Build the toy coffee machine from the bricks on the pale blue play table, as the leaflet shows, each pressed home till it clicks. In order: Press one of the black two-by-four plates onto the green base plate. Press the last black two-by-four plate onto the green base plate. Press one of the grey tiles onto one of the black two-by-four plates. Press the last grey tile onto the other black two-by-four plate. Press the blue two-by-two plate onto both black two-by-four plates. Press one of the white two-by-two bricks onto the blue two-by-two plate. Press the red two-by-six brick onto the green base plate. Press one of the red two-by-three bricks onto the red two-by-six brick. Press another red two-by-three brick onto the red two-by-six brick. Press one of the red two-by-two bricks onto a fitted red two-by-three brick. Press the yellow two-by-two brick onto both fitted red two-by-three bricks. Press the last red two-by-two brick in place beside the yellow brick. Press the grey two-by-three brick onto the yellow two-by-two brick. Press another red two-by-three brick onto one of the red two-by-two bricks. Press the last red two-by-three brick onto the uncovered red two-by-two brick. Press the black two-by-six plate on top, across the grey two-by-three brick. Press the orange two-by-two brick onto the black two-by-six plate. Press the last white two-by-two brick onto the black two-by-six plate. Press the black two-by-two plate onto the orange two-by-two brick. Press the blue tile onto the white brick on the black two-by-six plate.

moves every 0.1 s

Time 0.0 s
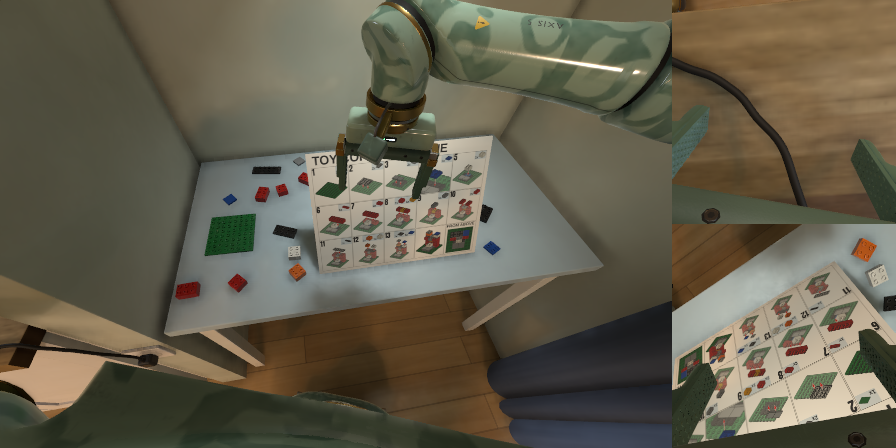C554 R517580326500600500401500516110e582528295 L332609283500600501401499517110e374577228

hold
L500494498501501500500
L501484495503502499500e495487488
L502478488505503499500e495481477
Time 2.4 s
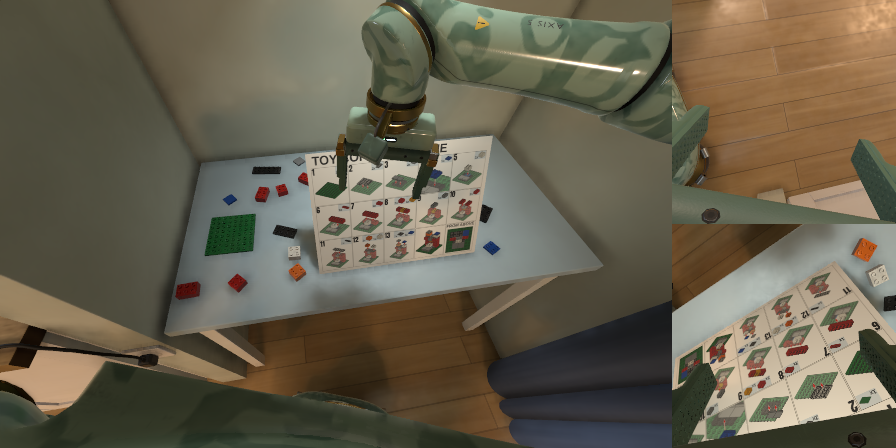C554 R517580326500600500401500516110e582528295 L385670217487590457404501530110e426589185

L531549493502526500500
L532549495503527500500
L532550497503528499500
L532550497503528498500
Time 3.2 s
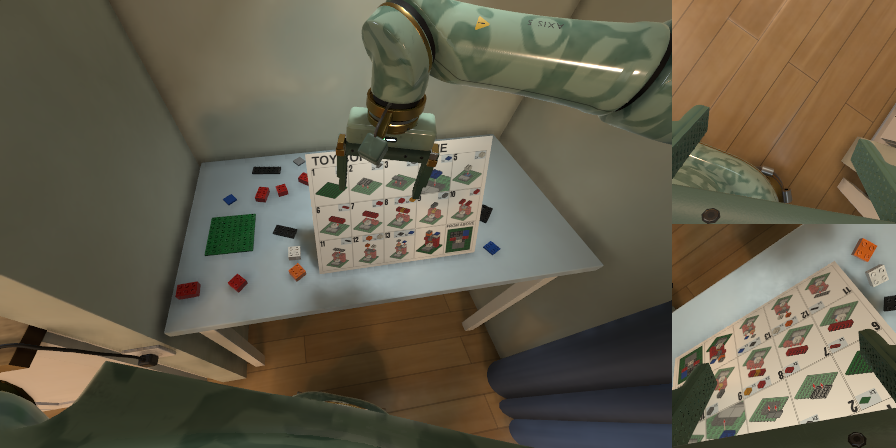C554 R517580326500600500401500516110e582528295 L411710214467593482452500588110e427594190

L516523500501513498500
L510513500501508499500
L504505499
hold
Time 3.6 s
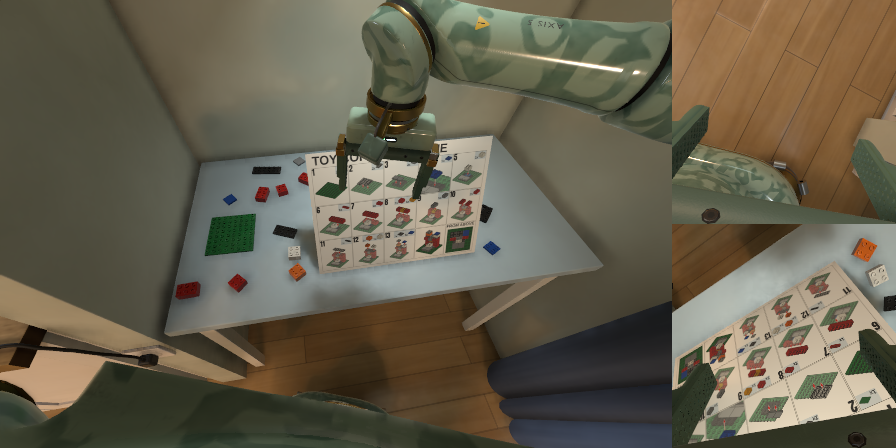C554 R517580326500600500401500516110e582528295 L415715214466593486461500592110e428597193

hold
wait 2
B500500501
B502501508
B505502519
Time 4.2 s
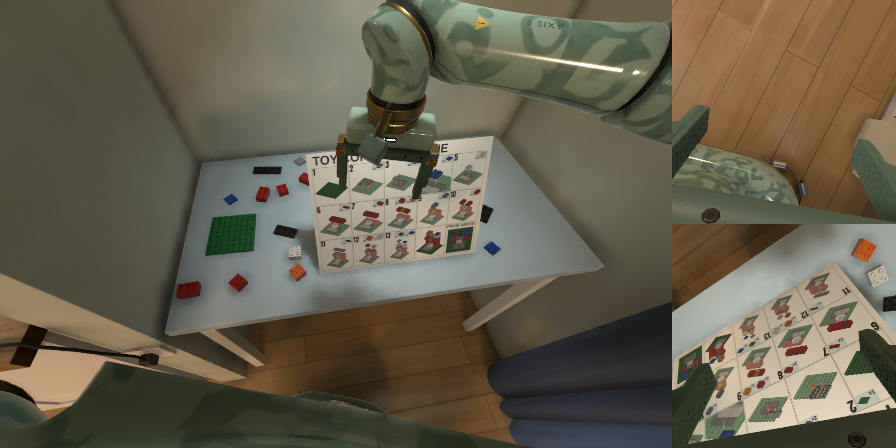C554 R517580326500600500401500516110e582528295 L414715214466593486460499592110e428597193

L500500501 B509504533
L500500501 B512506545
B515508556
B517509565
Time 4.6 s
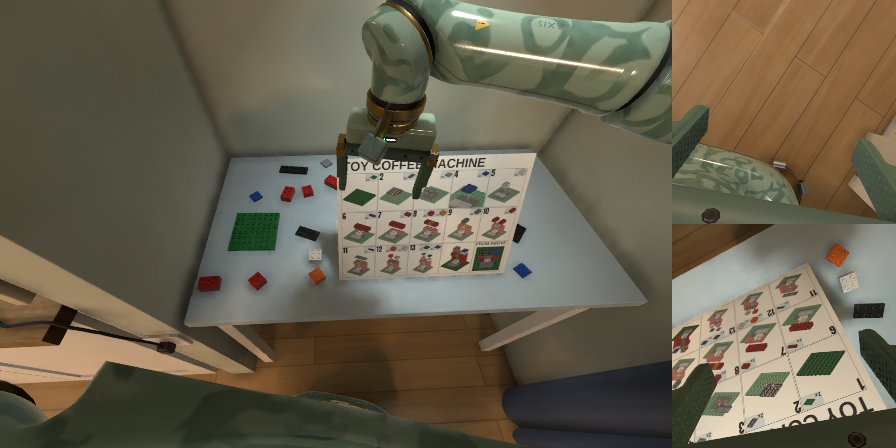C554 R517580326500600500401500516110e582528295 L414715214466593486460499592110e428597193

B519510571
B520510576
B521511579
B520511579
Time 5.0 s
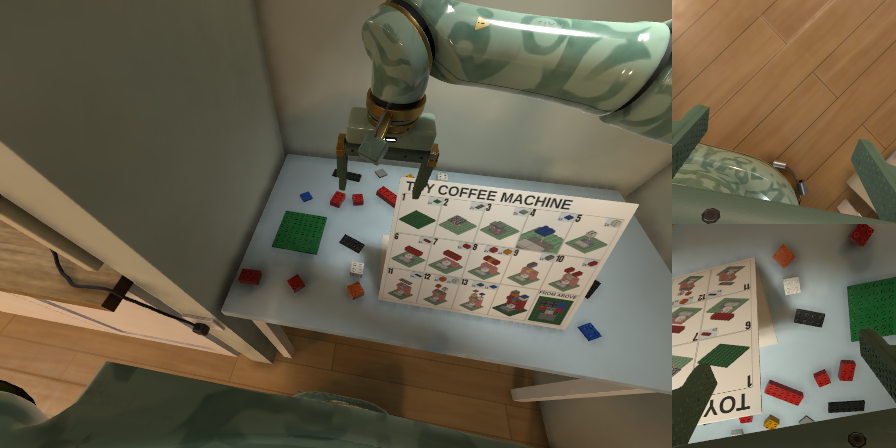C554 R517580326500600500401500516110e582528295 L414715214466593486460500592110e428597193

B519511574
B518510571
B517509564
B514507554
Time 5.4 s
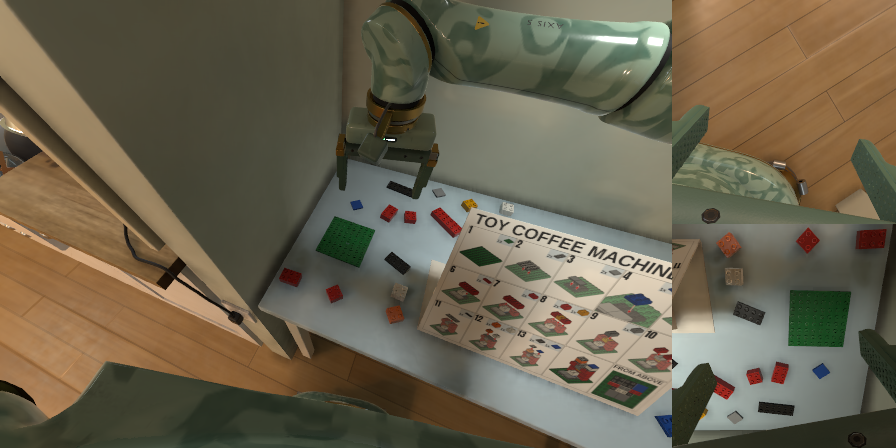C554 R517580326500600500401500516110e582528295 L415715214467593486460500592110e428597193

B511505542
B508504530
B505502517
hold
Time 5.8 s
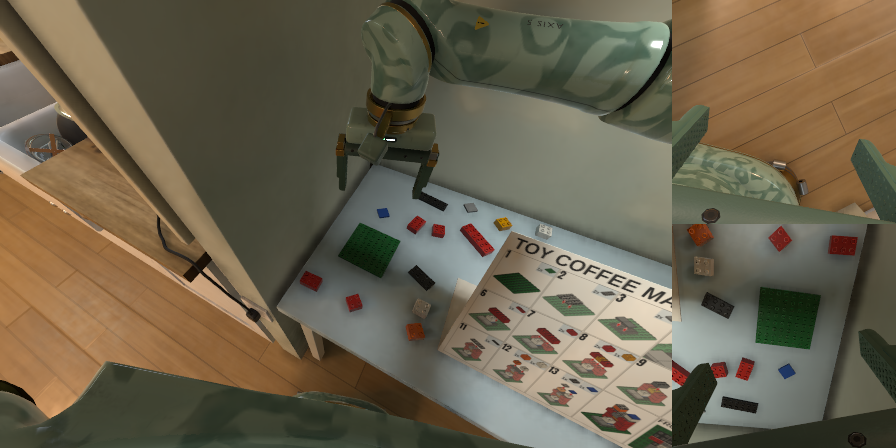C554 R517580326500600500401500516110e583527295 L415715214467593486460500592110e428597193

hold
hold
hold
hold
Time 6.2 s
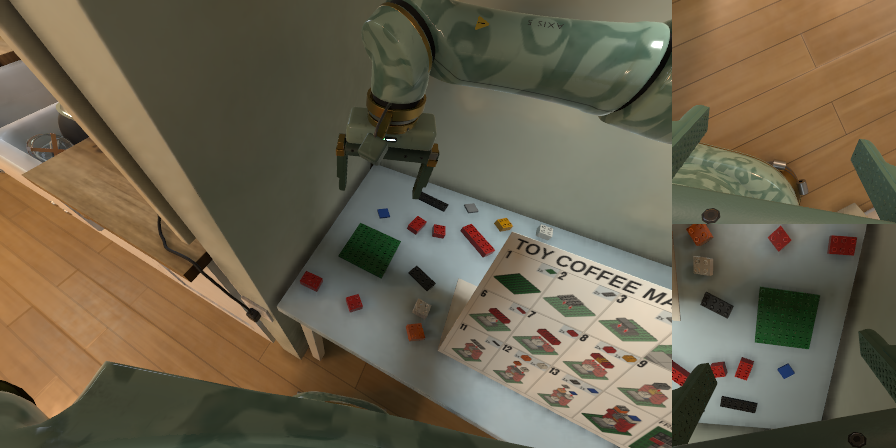C554 R517580326500600500401500516110e582528295 L415715214466593486460500592110e428597193

Re499505501
Re501516501
Re499524502
Re497527502
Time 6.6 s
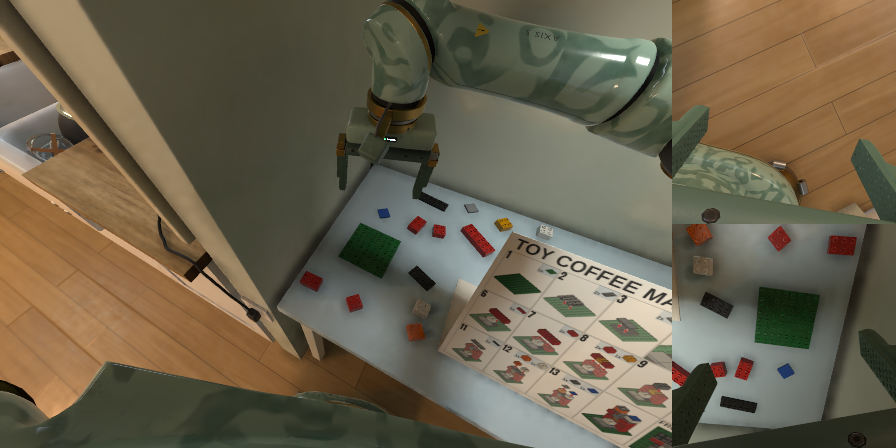C554 R517579326500600500401500516110e582533295 L415715214466593486460500592110e428597193

Re496526501
Re495521501
hold
hold
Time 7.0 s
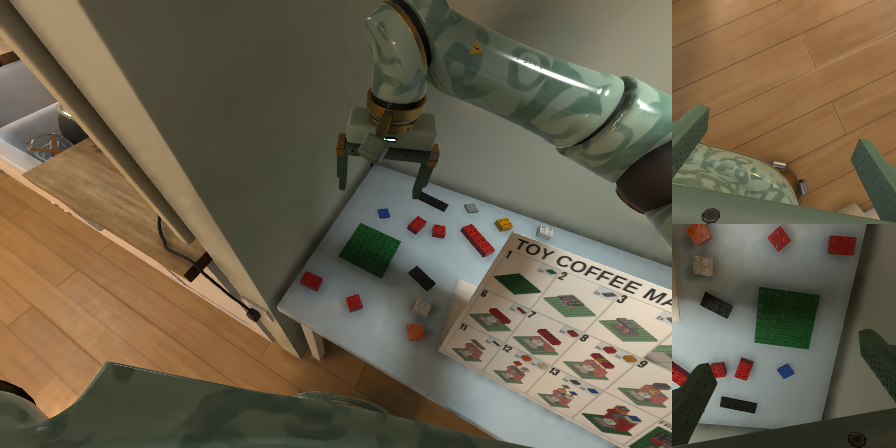C554 R517579326500600500401500517110e581541296 L415715214466593486460500592110e428597193

hold
R511493494500504500500
R523485488500509499474e525487492
R538482480500515500500e538488486
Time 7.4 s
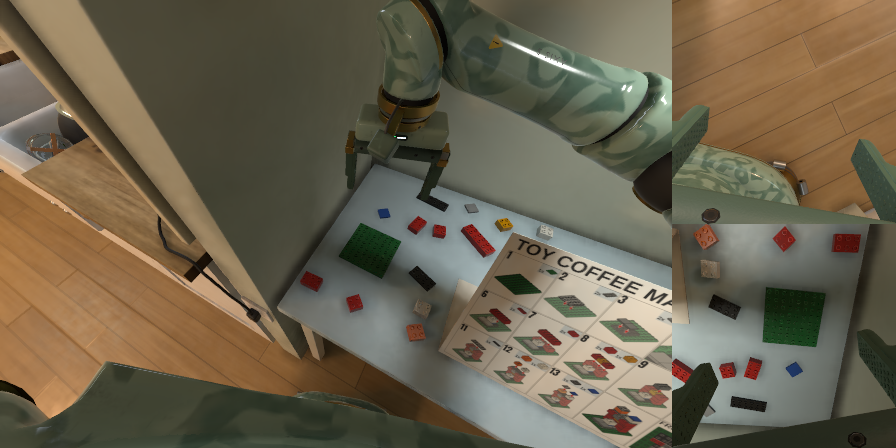C554 R522577324500600500403500522093e586539294 L415715214467593486460500592110e428597193

R549484475500520500500e546495479
R555487472499523500500e551497472
R556490472499523500500e550494467
R556493471499523499500
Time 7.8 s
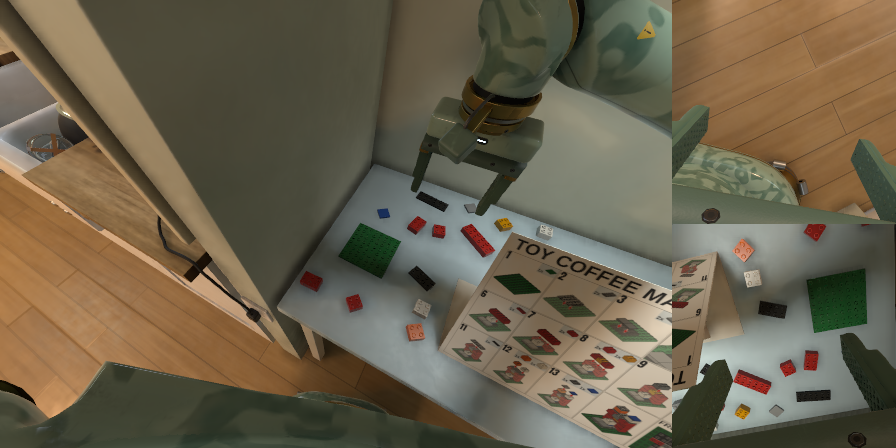C554 R543571313500600501414499551084e606537283 L414715214466593486460500592110e428597193

R556495471499523499500
R557495471499523500500
R556496471499523500500
R557497470499523499500
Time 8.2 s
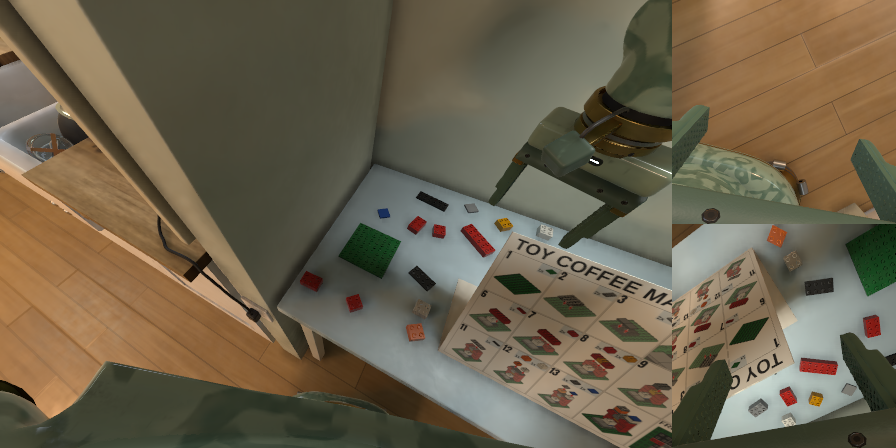C554 R566569301500600501435499576084e624537263 L414715214466593486460500592110e428597193

R556498471499523499500e530503442
R557498471499524500500e525500437
R557499471499523500500e519496435
R558499470500523499500e513494433
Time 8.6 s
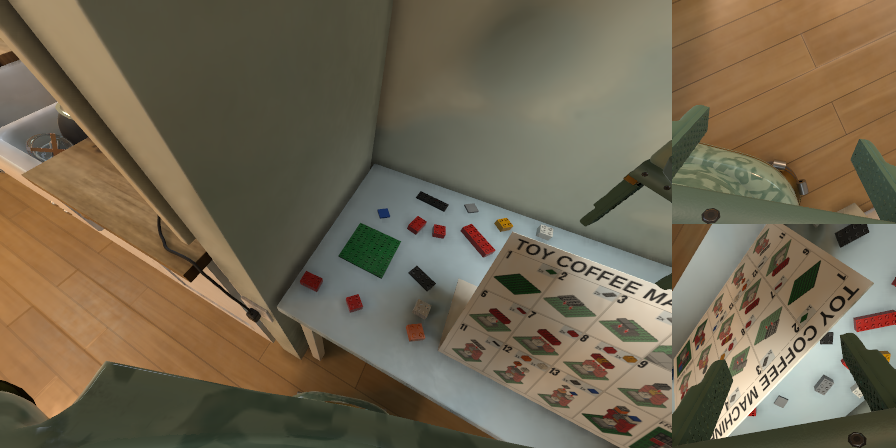C554 R590569289499600500464500593084e635537237 L414715214466593486460500592110e428597193

R556501470500523499500
R556501471500524499500
R556502472499524499500
R557503471499524499500
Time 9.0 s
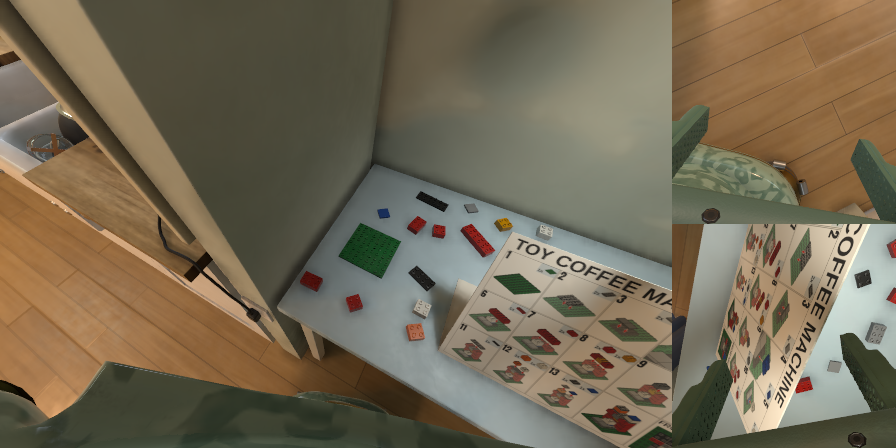C554 R613570277500600500497500600084e636534211 L415715214466593486460499592110e428597193

R557505471500524499500
R556507472500524499500
R556509472500524499500e490496470
R556513472499524500500e491498475
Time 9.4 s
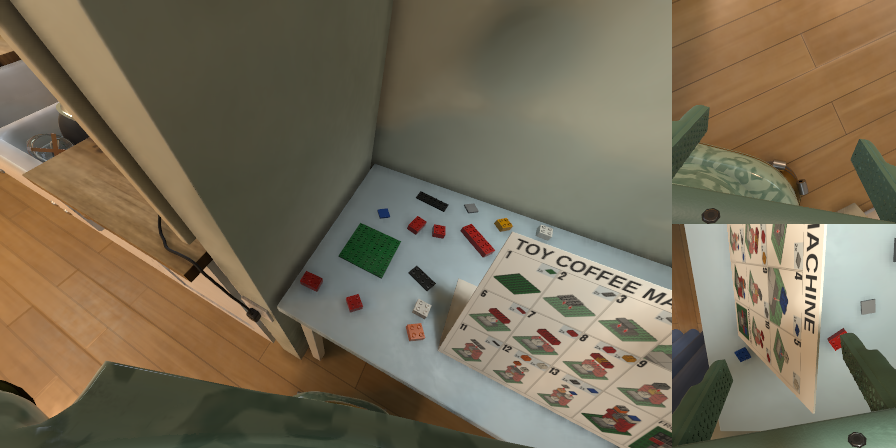C554 R637572265500600500532500595084e632530194 L415715214466593486460499592110e428597193

R555517473500524500500e493500482
R553522474500524499500e495502488
R550528475500524498500e497506492
R545537479499523499500
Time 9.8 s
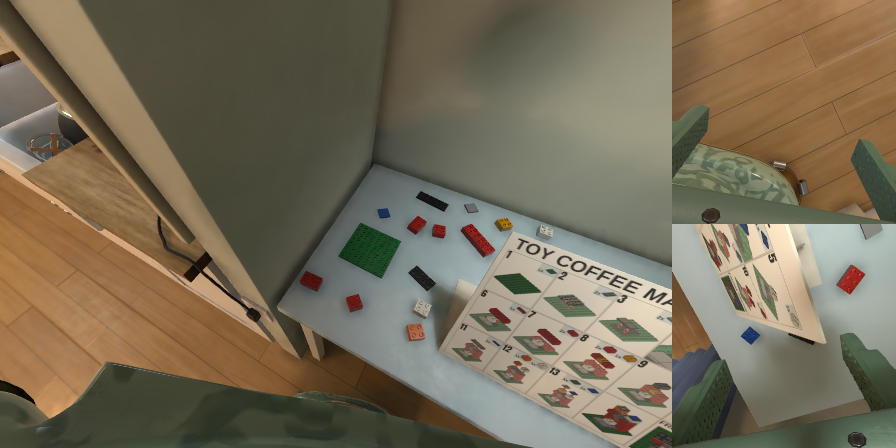C554 R659581254499600500562500578084e629531188 L415715214466593486460500592110e428597193

R539545482499521499500
R533551485500519499500
R529554488500518499500
R524557490500517499500
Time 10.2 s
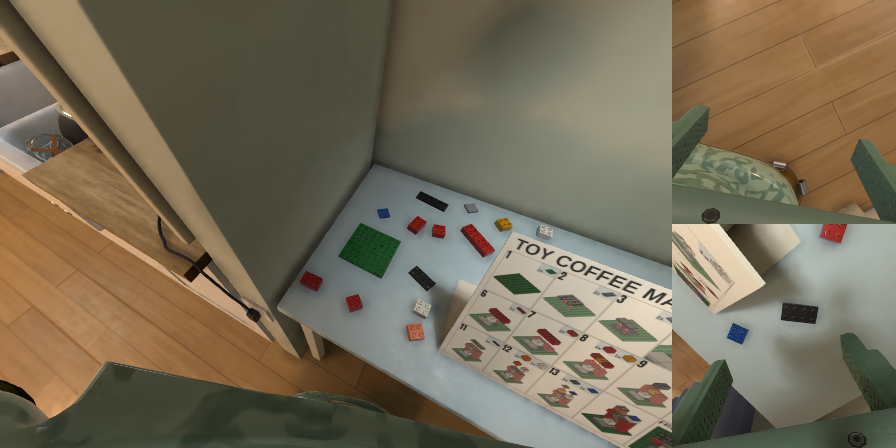C554 R673602248499600500582501557084e631534191 L415715214466593486460500592110e428597193

R519559491500516499500e506513515
R515560492500514499500e507513519
R511560494500513499500e507511526
R507555495500511499500e506508529
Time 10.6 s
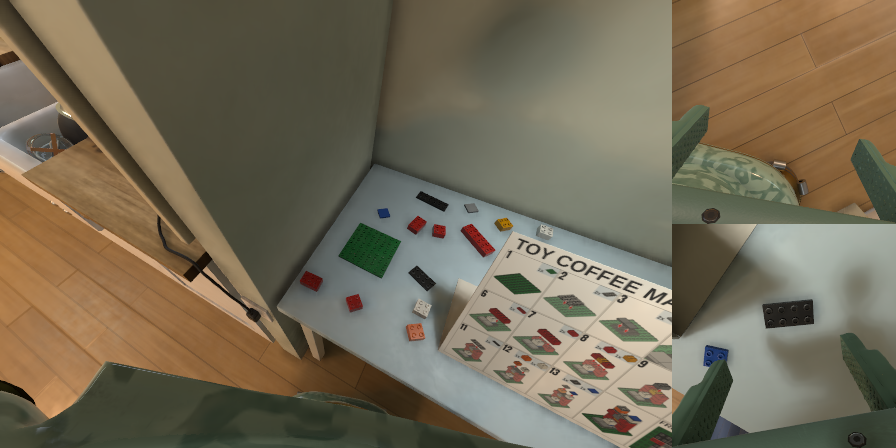C554 R680627244499600500592501538084e634539200 L414714214466593486460500592110e428597193

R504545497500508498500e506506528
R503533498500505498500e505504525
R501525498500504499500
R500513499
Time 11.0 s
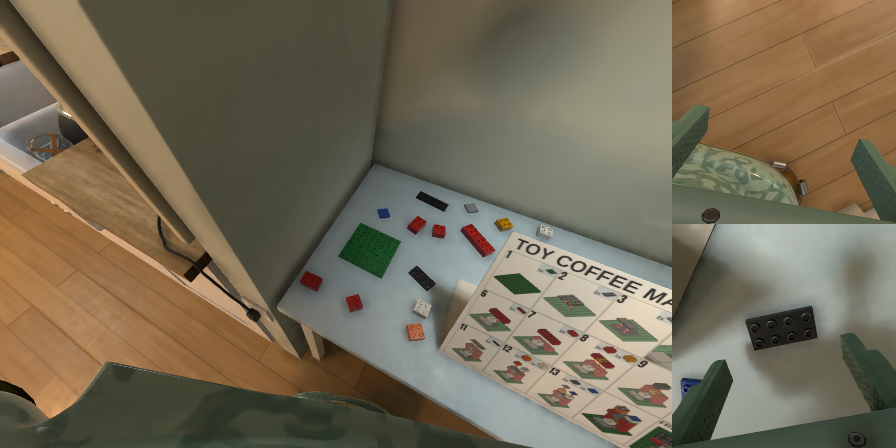C554 R681643243499600499596501529084e636542210 L414715214466593486460500592110e428597193

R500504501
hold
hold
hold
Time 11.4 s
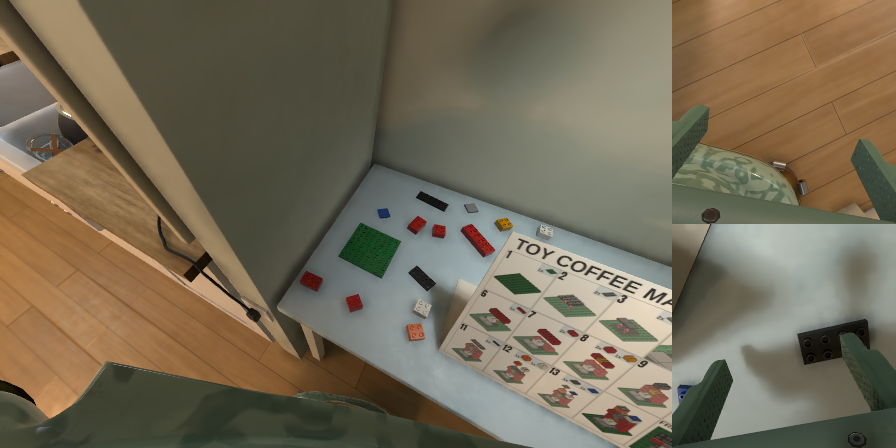C554 R681644243500600500596500529084e636542211 L415714214466593486460500592110e428597193

hold
R503489498501506500500
R507479497501513500468
R509479497502522500500
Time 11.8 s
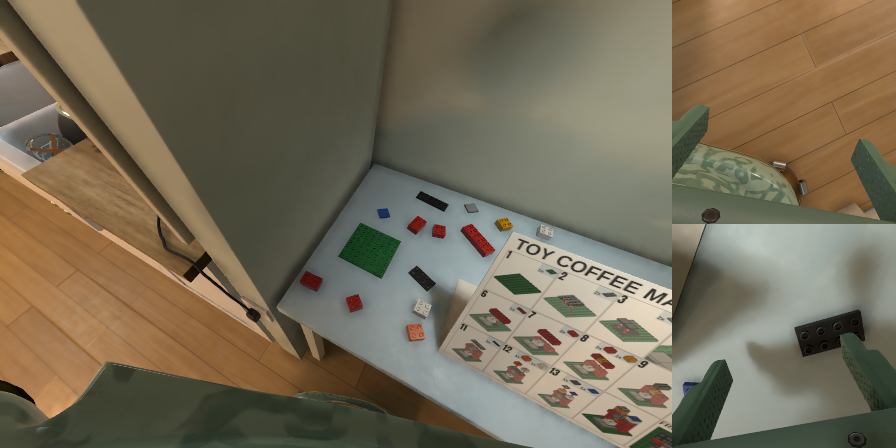C554 R682639242500600500598500520076e635541208 L414714214466593486460500592110e428597193

R508486499502529500500
R507493500502533499500
R506498501502533499500
R506500501502533499500
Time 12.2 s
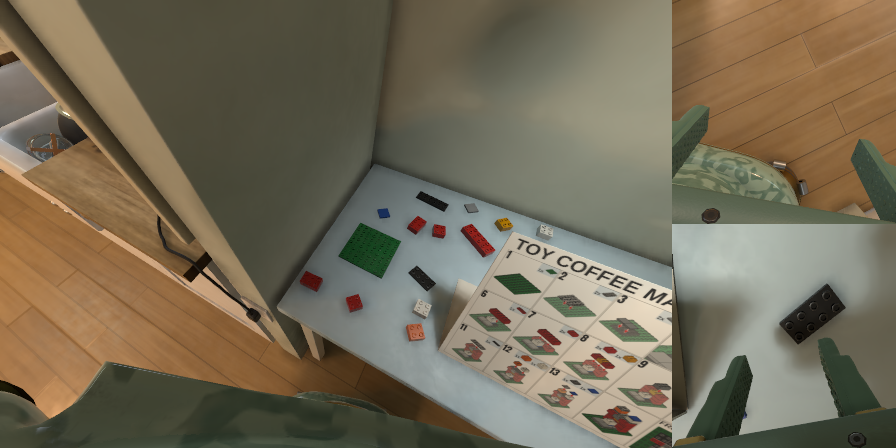C554 R685636242501600503597500476052e635540207 L414714214466593486460500592110e428597193

R507501500502533499500
R508502499502533499500
R508503499502533498500
R509504499502533498500
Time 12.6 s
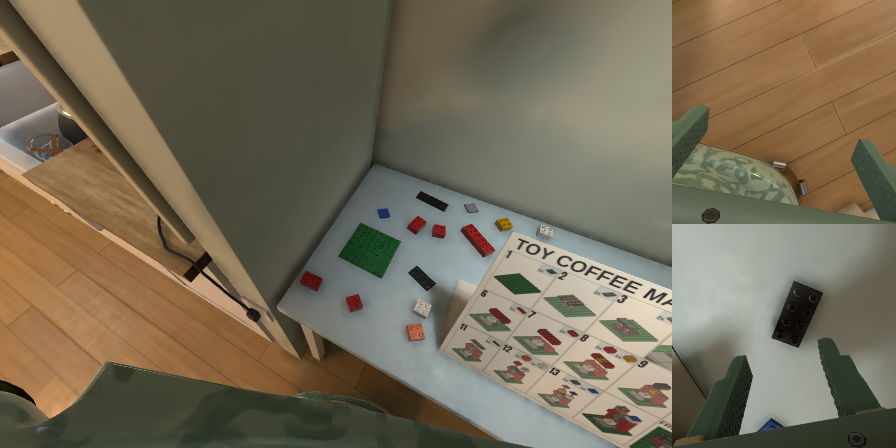C554 R689637242504600505574500433052e635541208 L414714214466593486460500592110e428597193

R509505499502532498500
R508507499501529498500
R506509499500524498500
R505511499500518498500
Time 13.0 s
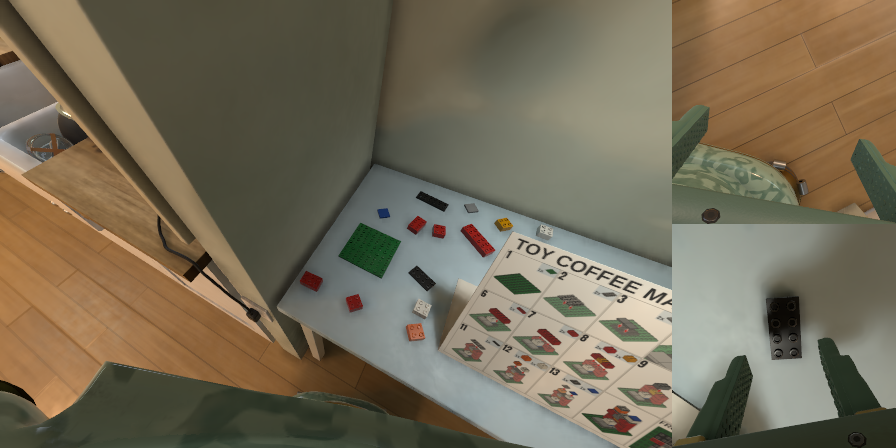C554 R692640242508600504540500408052e636542212 L414714214466593486460500592110e428597193

R504512499500513499500
R502509499500507499500
hold
hold
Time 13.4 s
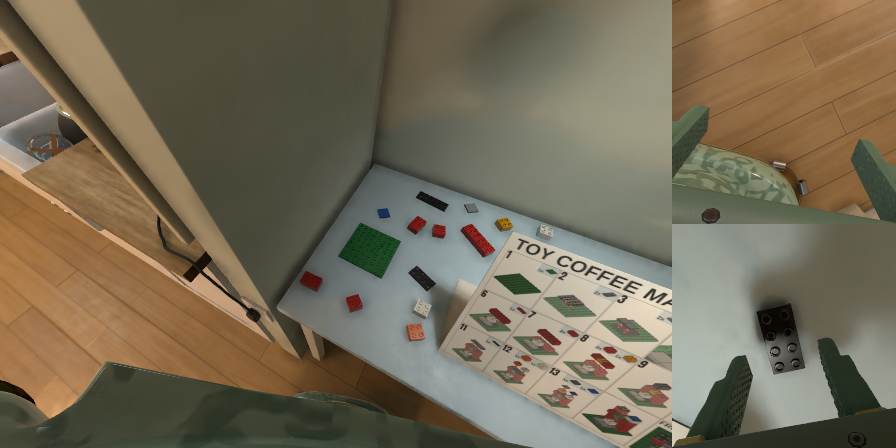C554 R693644241510599503529500404052e636544215 L414714214466593486460500592110e428597193

hold
R500514501
R499528502
R498528503
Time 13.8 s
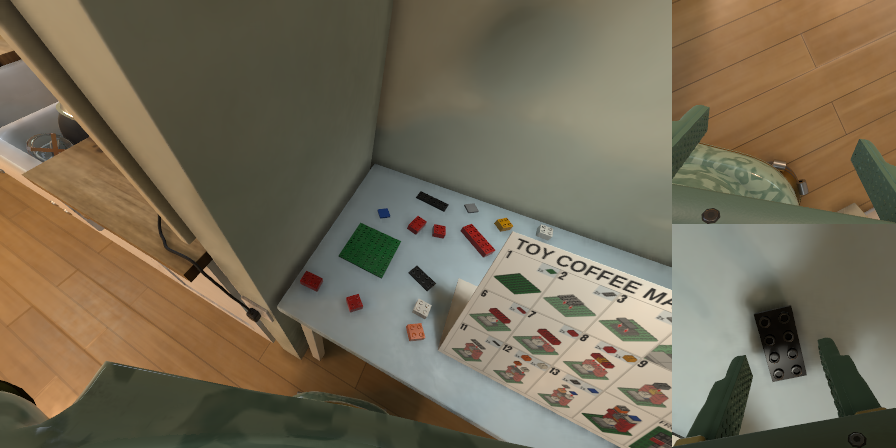C554 R693649242510599503529500404052e636548220 L415714214466593486460500592110e428597193

R499517501
R500507500501500500500
hold
hold
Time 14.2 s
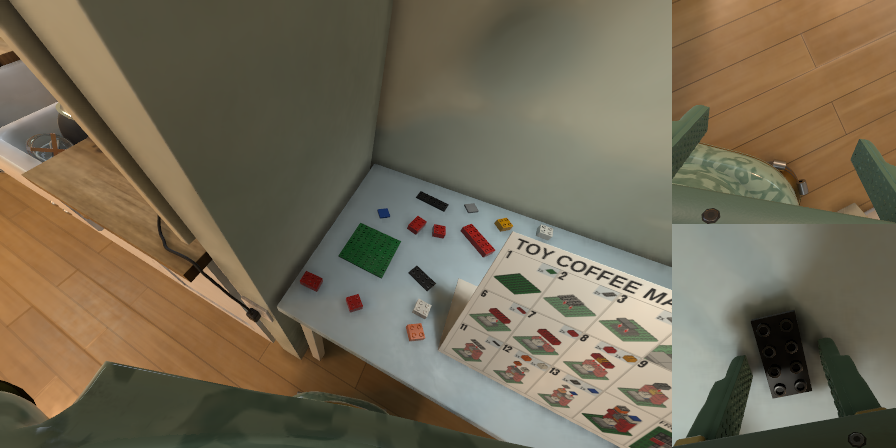C554 R693654242510599503529500404052e635552223 L414714214466593486460500592110e428597193

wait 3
R500499500
hold
hold
R499499500
hold
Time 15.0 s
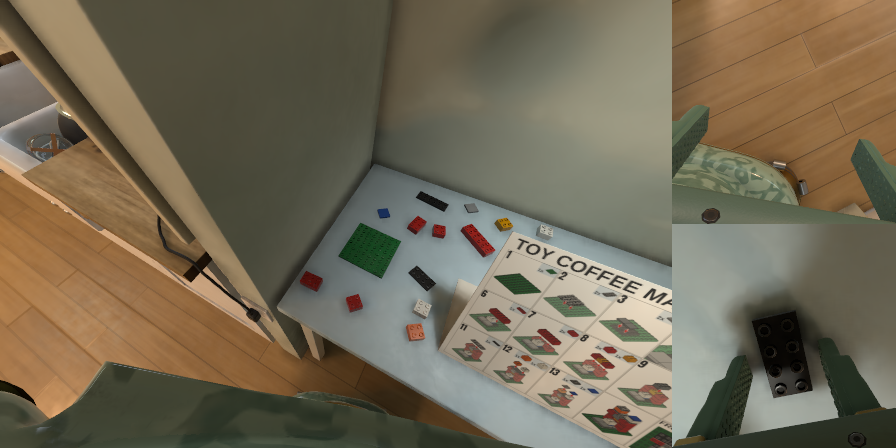C554 R693654242510599503529500404052e635552223 L414714214466593486460500592110e428597193

hold
R500501499
R500503500
R500503500
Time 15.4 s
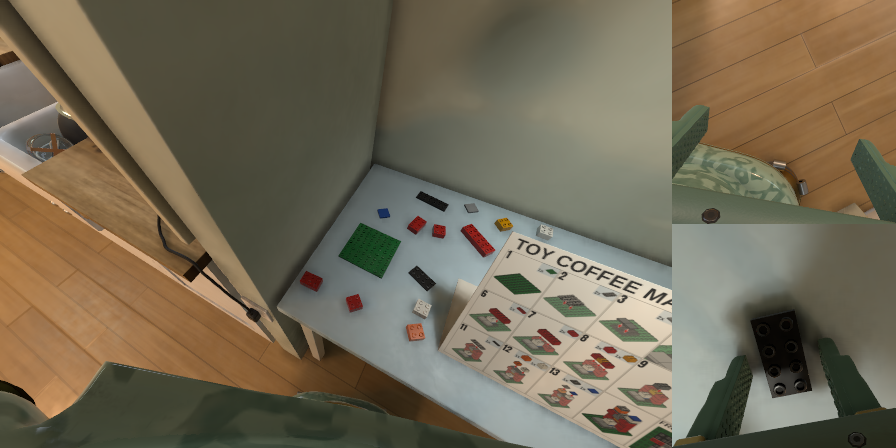C554 R692654242510599503529500404052e635552224 L414714214466593486460500592110e428597193

R500503500
R500504500
R500500500
hold
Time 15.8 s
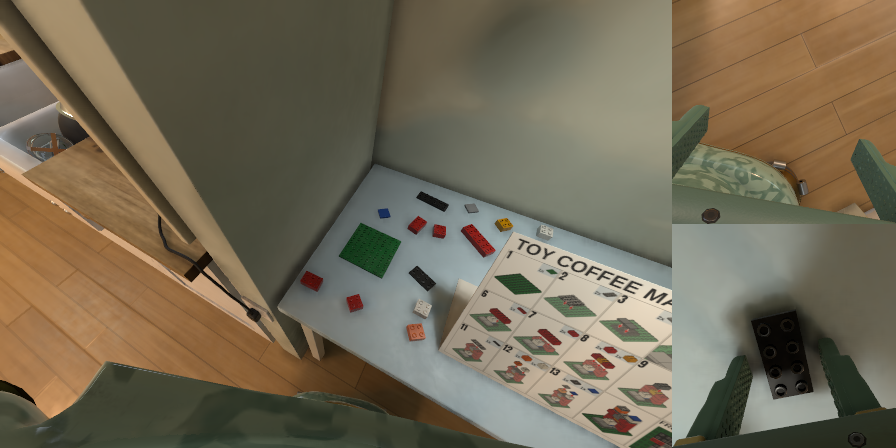C554 R693655242509599504529501404052e635553224 L415715214467593486460500592110e428597193

hold
hold
hold
hold
R500499499499500500500
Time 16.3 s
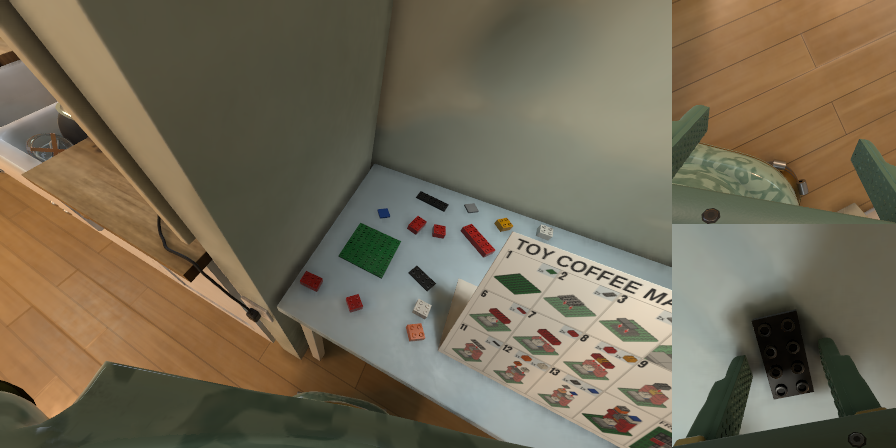C554 R692655242509599503529501404052e635552224 L415714214466593486460500592110e428597193

R501498499499500500492
hold
R500499500500500500492
hold
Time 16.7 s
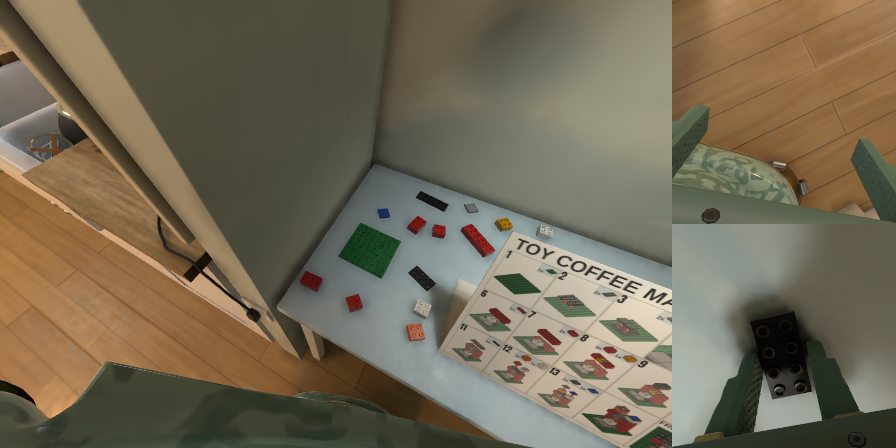C554 R693654242509600503529500404036e635552224 L414714214466593486460500592110e428597193

R500499500500500500492
hold
R500500500500500500492
R500500500
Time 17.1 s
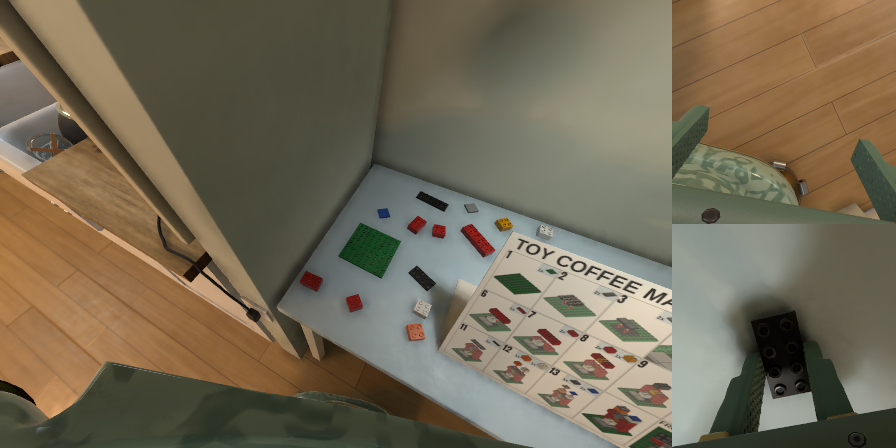C554 R693654242509600502529500404031e635552224 L414714214466593486460500592110e428597193

hold
hold
R499493500
R499486502
R497477511500498500500
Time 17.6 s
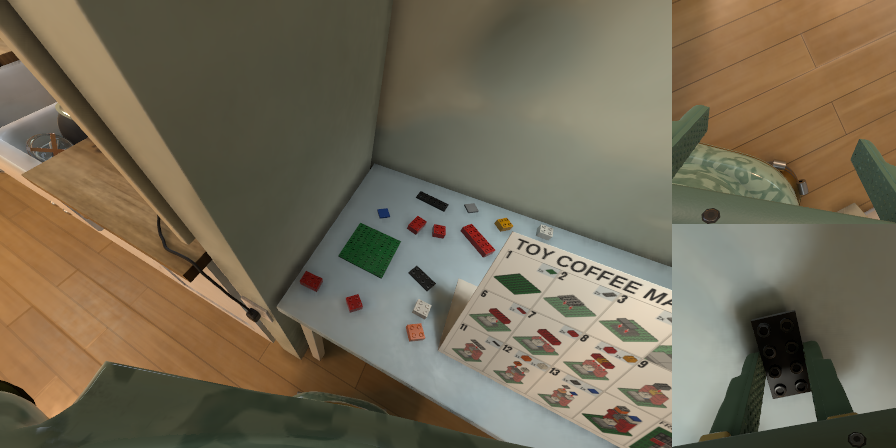C554 R692651242510600503529500404031e635550222 L414714214466593486460500592110e428597193

R493470523500496500500
R489464535500494500500
R486462543500493500500
R483463547500492500500
